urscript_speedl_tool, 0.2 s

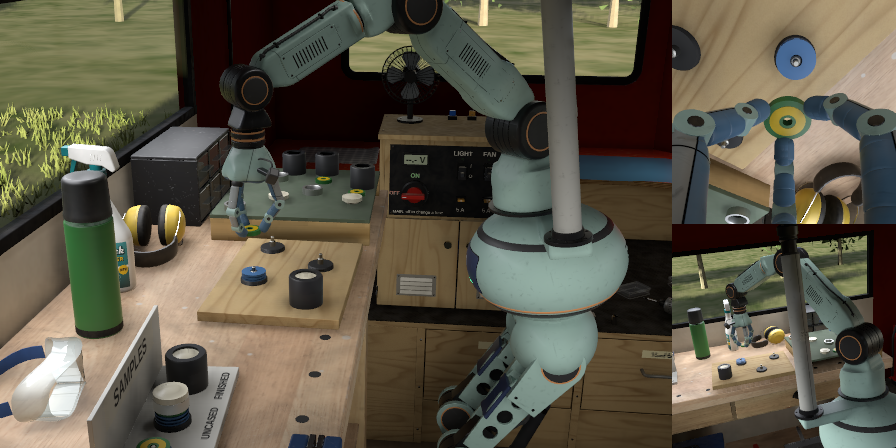R -154 490 1400, 0 100 1, -100 0 -4, 33, tips 0 -22 146, 23 13 146, -22 13 146. Base. Camera 609, 0 33 94, 100 0 0

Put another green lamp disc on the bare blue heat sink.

speedl(in_tool([0.109, -0.013, 0.096, 0.00, 0.00, 0.00]), a=5)
rq_move(223)
set_thumb([0.000, 0.000, 0.000])
set_index([0.000, 0.000, 0.000])
set_middle([0.000, 0.000, 0.000])
set_base([0.000, 0.000, 0.00])
